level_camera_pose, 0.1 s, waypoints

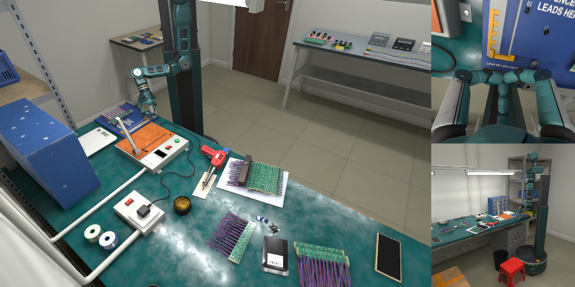R -388 786 1159, 0 100 0, -56 0 83, 2, tips 0 -9 137, 8 5 137, -8 5 137. Base. Camera 1560, 0 66 75, 100 0 0
R403696540500600500444500583002t500500500i500500500m500500500 B500500500

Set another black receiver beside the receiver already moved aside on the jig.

R403698540500600500444500583000t500501499i498499499m503498498
